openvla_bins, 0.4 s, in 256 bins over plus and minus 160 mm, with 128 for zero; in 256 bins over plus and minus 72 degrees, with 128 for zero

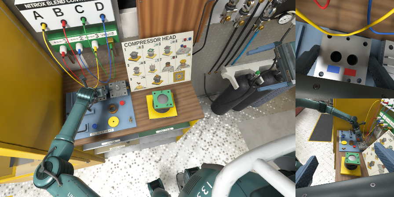R 348 -90 498, -95 24 20, -22 -97 11, 110. L -281 -28 861, -11 -8 99, 98 -19 9, 94. Base. Camera 807, 0 -42 -91

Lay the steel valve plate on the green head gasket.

128 128 128 128 128 128 255 154 135 80 128 129 129 194 128 128 128
